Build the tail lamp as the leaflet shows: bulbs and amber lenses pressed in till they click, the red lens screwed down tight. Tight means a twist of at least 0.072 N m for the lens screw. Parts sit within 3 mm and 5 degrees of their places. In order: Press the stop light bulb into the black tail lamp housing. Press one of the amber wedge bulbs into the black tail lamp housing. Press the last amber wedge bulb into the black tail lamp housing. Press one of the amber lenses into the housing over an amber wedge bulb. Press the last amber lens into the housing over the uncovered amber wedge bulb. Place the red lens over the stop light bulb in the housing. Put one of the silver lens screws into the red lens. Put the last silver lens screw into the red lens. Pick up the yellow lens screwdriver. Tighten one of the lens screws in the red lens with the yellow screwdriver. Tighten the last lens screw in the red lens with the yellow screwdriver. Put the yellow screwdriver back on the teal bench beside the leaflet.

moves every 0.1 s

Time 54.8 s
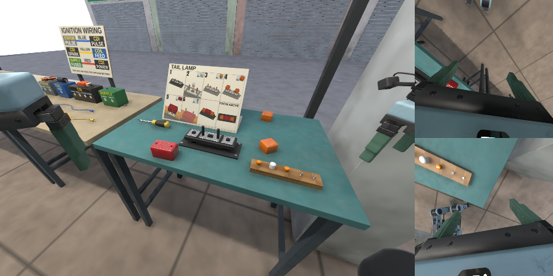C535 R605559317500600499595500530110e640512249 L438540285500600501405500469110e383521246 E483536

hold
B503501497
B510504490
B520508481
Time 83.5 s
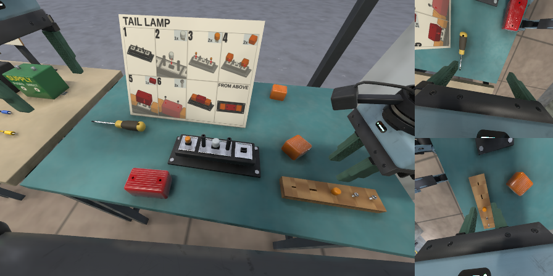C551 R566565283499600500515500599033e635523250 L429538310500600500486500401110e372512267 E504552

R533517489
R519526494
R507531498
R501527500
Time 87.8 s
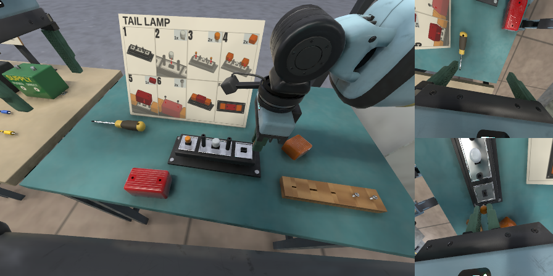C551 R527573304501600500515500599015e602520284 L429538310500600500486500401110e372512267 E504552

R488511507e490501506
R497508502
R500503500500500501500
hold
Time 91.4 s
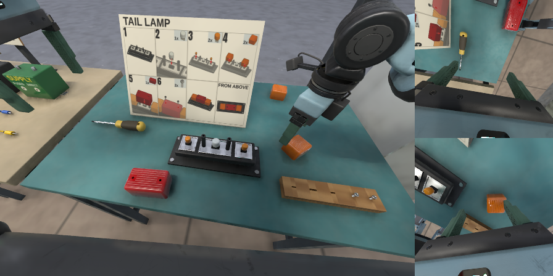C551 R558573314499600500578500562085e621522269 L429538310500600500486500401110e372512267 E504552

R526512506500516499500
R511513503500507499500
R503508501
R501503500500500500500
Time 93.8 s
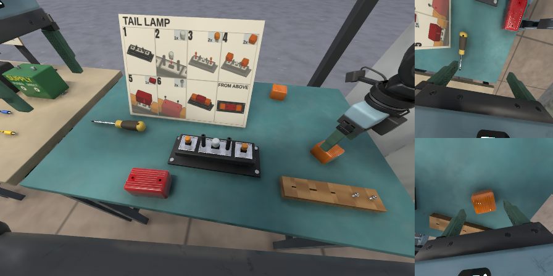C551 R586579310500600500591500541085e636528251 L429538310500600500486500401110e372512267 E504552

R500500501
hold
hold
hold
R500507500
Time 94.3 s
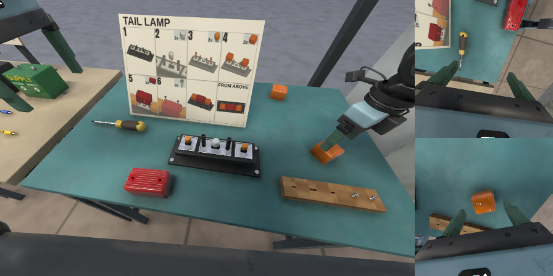C551 R586579310500600500591500541085e636528251 L429538310500600500486500401110e372512267 E504552

R501514500499499500500
R501519500
R500520500500500500482
R500517500
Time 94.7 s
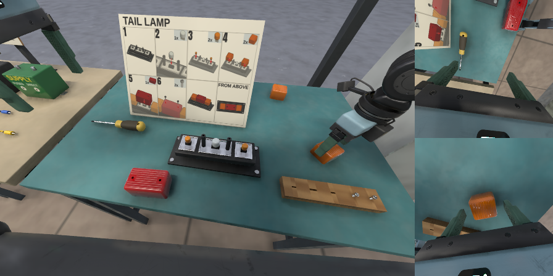C551 R586587310500600500591500542080e636531251 L429538310500600500486500401110e372512267 E504552

R500512500e501501501
R500506500
hold
hold
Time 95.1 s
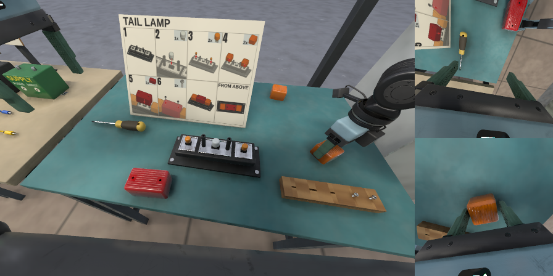C551 R586590310500600500591500542067e636532251 L429538310500600500486500401110e372512267 E504552

R500500500500500500496
hold
hold
hold
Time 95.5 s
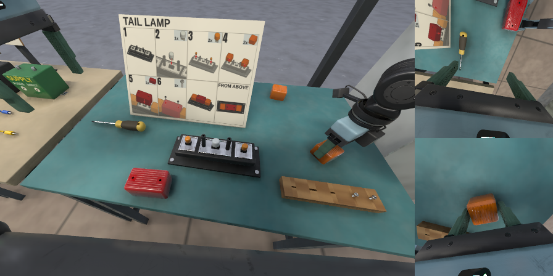C551 R586590310500600500591500542063e636532251 L429538310500600500486500401110e372512267 E504552

R500500500500500500486
hold
hold
hold
R500501500500500500493
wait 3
R500495500
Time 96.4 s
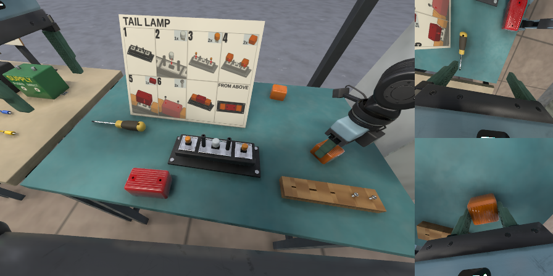C551 R586590310500600500591500542055e636532251 L429538310500600500486500401110e372512267 E504552

R500489500
R500479500
R500471500
R500459500
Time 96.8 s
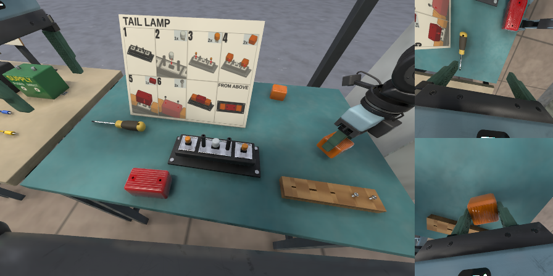C551 R586580310500600500591500542055e636530251 L429538310500600500486500401110e372512267 E504552

R499450500e496481502
R497447499500499500500e494479504
R491451499500497500500e492480507
R473466500500492500500e486482517
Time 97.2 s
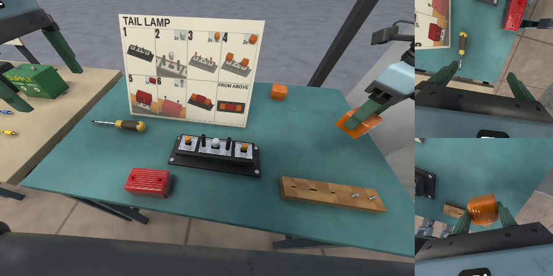C551 R583558310500600500589500545055e634521252 L429538310500600500486500401110e372512267 E504552

R456483501500487500500e480485526
R447495501500485500500e476488530
R445499501500485500500e473489531
R446500501500485500500e471489530
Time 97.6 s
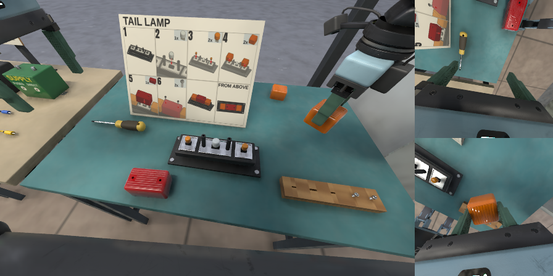C551 R560555310501600500577500564055e623515265 L429538310500600500486500401110e372512267 E504552

R446500501500485501500
R445500501500484501500
R445500501500484500500
R445500501500485500500e460494526
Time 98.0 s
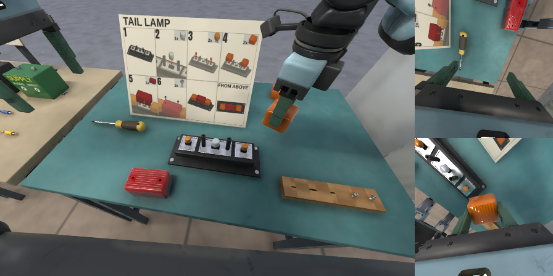C551 R539555311501600500562500579055e608512278 L429538310500600500486500401110e372512267 E504552

R446500501500485501500e458494523
R446500500500485501500e457494520
R446500500501484500500
R446500501501484500500
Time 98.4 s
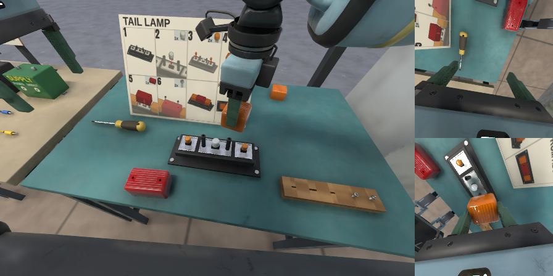C551 R512555311501600500539500592055e588510287 L429538310500600500486500401110e372512267 E504552

R446501501500485500500
R446502501500485501500e450501510
R449506501500486501500e453501506
R464516501501490501500
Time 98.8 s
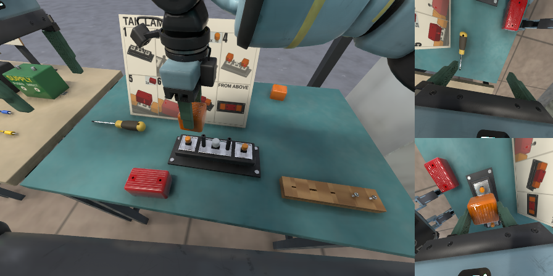C551 R489557311500600499518500598055e566510292 L429538310500600500486500401110e372512267 E504552

R481526501501494500500
R493533501
R499534500
R500529500
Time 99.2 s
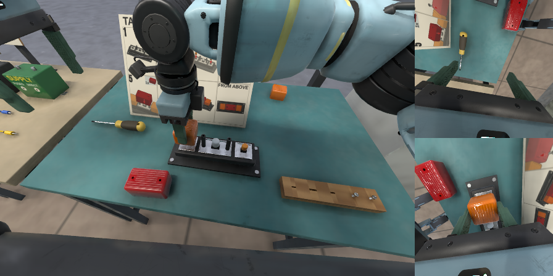C551 R486571311500600500515500599055e561517294 L429538310500600500486500401110e372512267 E504552

R500521500e502509502
R500511500e500504501
Re502501500
R500500500
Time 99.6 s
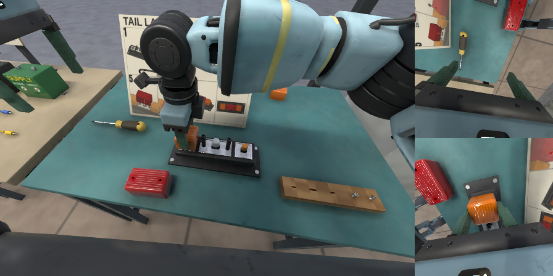C551 R486576311500600500515500599055e562520295 L429538310500600500486500401110e372513267 E504552

hold
hold
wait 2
R500504500501500499500
R499508501502500497500
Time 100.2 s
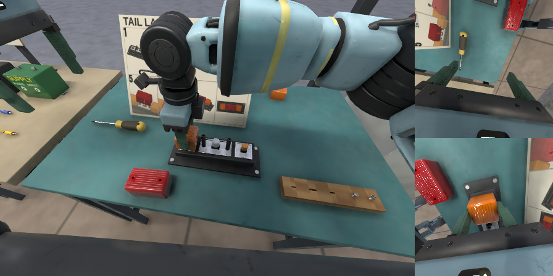C551 R486576311501600501515499599055e561520295 L429538310500600500486500401110e372513267 E504552

R499508501
R499505500
R501502501
R502502501
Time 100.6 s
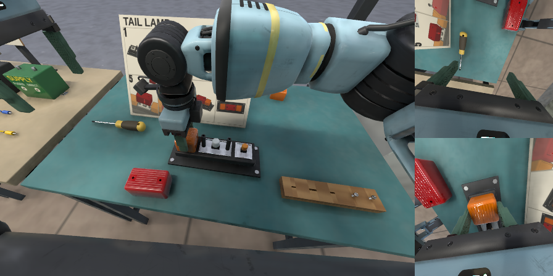C551 R486578311503600502515498599055e560521295 L429538310500600500486500401110e372513267 E504552

R503503502
R504503502
R503502502499500501500
R502502502499500501500
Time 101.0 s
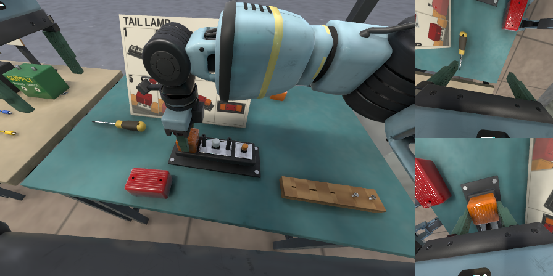C551 R487579312501600501515499599055e562522295 L429538310500600500486500401110e372513267 E504552

R502503501499500501500
R501505501499500502500
hold
hold
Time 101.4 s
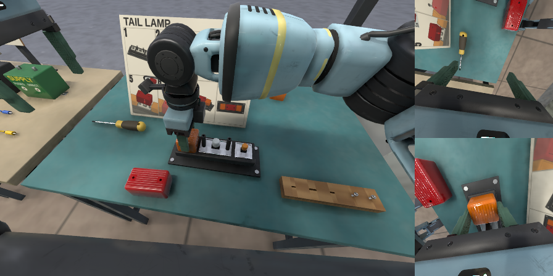C551 R486580312499600500515500599055e562523295 L429538310500600500486501401110e372513268 E504552

hold
R501501500
R501498500
R500498499
hold
